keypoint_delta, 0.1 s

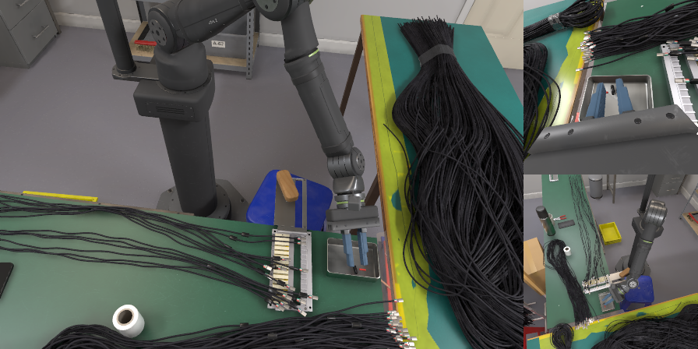R 250 755 357, 11 54 -83, -99 0 -14, 21. Camera 793, 3 78 62, 100 -4 0

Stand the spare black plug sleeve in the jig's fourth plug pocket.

R500506500495500499505500501
